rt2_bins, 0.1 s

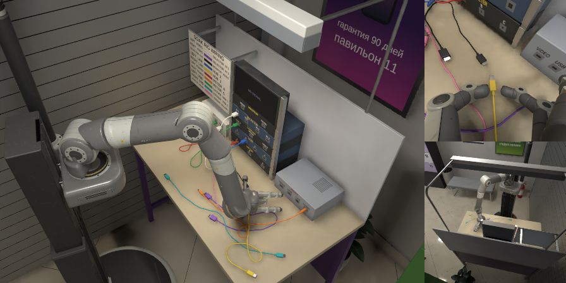R 655 -90 34, 49 52 -70, 80 -58 14, 20, tips 0 -23 158, 30 125 157, 0 21 160, -30 125 157. Camera 146 -994 1338, 25 68 -69, 94 -35 0

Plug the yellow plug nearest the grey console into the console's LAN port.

0 129 129 124 129 128 128 222 128 128 128 128 128 128 128 128 128 128 128 128
